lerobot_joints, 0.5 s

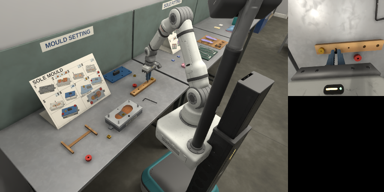R joints 9 34 113 0 32 -22, 543 -76 57, 1 0 -100, -22 98 0, 9. Torso joints 478. Base. Camera -323 750 885, 56 -52 -64, -64 -77 6
{"j1.pos": 9.1, "j2.pos": 33.9, "j3.pos": 113.3, "j4.pos": 0.5, "j5.pos": 32.5, "j6.pos": -22.2, "grip.pos": 8, "t1.pos": 477.6, "forward.pos": 0.0, "left.pos": 0.0, "turn_left.pos": 0.0}

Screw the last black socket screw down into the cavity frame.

{"j1.pos": 2.0, "j2.pos": 21.2, "j3.pos": 125.9, "j4.pos": 0.1, "j5.pos": 19.7, "j6.pos": -44.3, "grip.pos": 0, "t1.pos": 477.6, "forward.pos": 0.1, "left.pos": 0.0, "turn_left.pos": 0.0}
